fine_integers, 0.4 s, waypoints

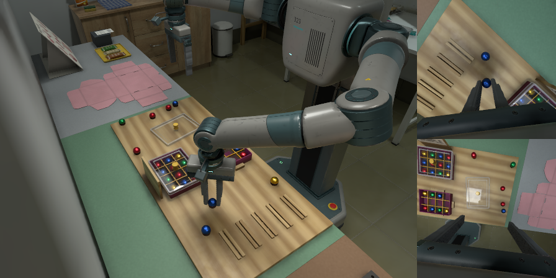R 500 -295 266, 0 0 -100, 0 -100 0, 128. L 675 211 72, 0 0 -100, 76 -65 0, 28. Base. Camera 965 698 791, -39 -66 -64, -85 53 -3
49999,-29519,26632,31412,-12,-39,12800,67507,21116,7248,28543,13043,36,2750,0,0,0

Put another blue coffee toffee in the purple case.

49943,-29546,26653,31420,-13,-30,12800,55465,11824,10198,25001,19004,28,2218,17,0,-1
